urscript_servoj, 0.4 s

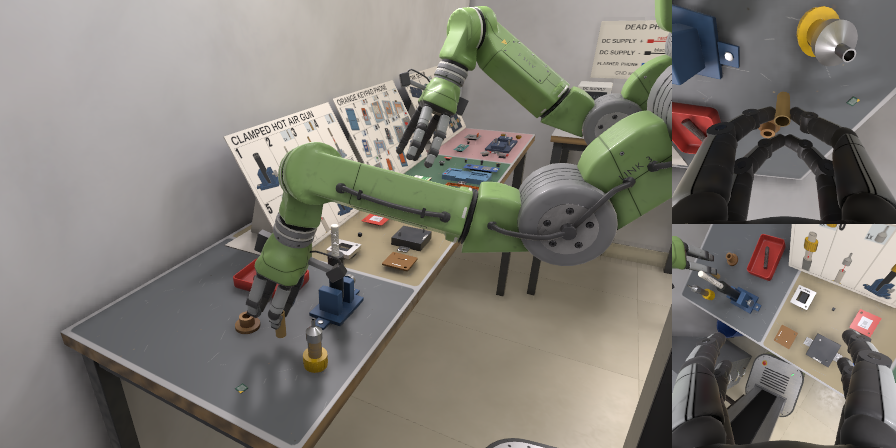R joints 5 -36 62 102 149 138 -155, 431 -137 231, 32 32 -89, 35 -92 -21, 126, tips 18 -74 147, 18 74 147, -18 74 147, -18 -74 147. L joints 3 -3 35 70 150 98 60, 581 222 62, 33 1 -94, -5 100 0, 13, tips 19 13 147, 18 -16 146, -18 -4 147, -18 7 147. Torso joints 782. Base. Camera 262 742 492, 33 -85 -42, -94 -35 -3
servoj([0.0790, -0.6362, 1.0815, 1.7830, 2.6018, 2.4080, -2.7009]) # right
rq_move(0) # right
set_thumb([0.018, -0.074, 0.147]) # right
set_index([0.018, 0.074, 0.147]) # right
set_middle([-0.018, 0.074, 0.147]) # right
set_ring([-0.018, -0.074, 0.147]) # right
servoj([0.0499, -0.0536, 0.6053, 1.2133, 2.6236, 1.7084, 1.0533]) # left
rq_move(229) # left
set_thumb([0.019, 0.013, 0.147]) # left
set_index([0.018, -0.016, 0.146]) # left
set_middle([-0.018, -0.004, 0.147]) # left
set_ring([-0.018, 0.007, 0.147]) # left
set_torso([0.782])
set_base([0.000, 0.000, 0.0000])

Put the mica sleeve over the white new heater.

servoj([-0.0111, -0.1328, 0.8047, 1.3198, 2.4683, 2.0269, 0.8888]) # left
rq_move(255) # left
set_thumb([0.019, 0.007, 0.145]) # left
set_index([0.018, -0.008, 0.144]) # left
set_middle([-0.018, 0.005, 0.143]) # left
set_ring([-0.018, -0.002, 0.143]) # left
set_base([0.000, 0.000, -0.0001])
